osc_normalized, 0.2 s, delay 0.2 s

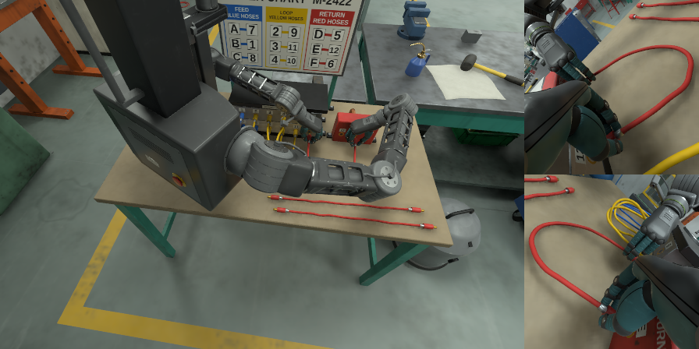R 541 -337 876, 7 7 -100, -53 85 2, 11, tips 16 30 125, 24 55 126, 6 57 125, -10 43 56. L 451 -177 871, 12 3 -99, -40 91 -2, 11, tips 14 -31 124, 23 -56 125, 7 -58 126, -10 -43 56. Base. Camera -257 -449 1652, 47 34 -82, 59 -81 0

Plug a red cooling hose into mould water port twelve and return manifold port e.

[0.029, 0.014, 0.000, 0.000, 0.000, 0.000, 1.00, 0.000, 0.000, 0.000, 0.000, 0.000, 0.000, 0.000, 0.000, 0.000, 0.000, 0.000, 0.000, 0.031, 0.018, 0.000, 0.000, 0.000, 0.000, 1.00, 0.000, 0.000, 0.000, 0.000, 0.000, 0.000, 0.000, 0.000, 0.000, 0.000, 0.000, 0.000, 0.000, 0.000, 0.000]
